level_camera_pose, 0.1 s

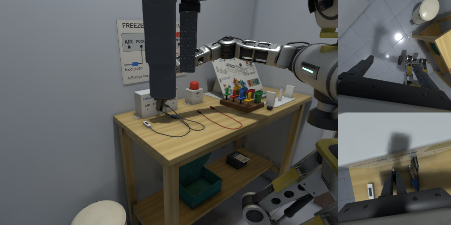R -52 326 889, -22 93 30, 81 0 59, 10. L 9 36 215, 0 100 0, 25 0 97, 110. Base. Camera 382, -1 37 93, 100 2 0
R487582472478593530581500559010 L502509304500600500525500597110 B500500500

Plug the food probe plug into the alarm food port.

R488582473478593530581500559000
